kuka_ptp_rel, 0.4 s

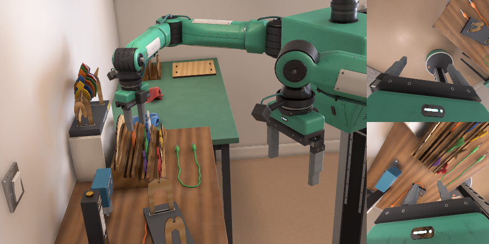R joints 94 51 -91 98 -87 92 -71, 610 -289 241, 0 0 -100, -88 -47 0, 50. L joints 114 62 -95 107 -74 102 -135, 528 348 374, 0 -1 -100, -1 -100 1, 110. Torso joints 709. Camera 1054 951 852, -40 -81 -43, -88 47 -7

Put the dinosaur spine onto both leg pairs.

R: PTP_REL {A1 -0.14, A2 6.29, A3 0.38, A4 -0.34, A5 -0.50, A6 0.90, A7 9.67}
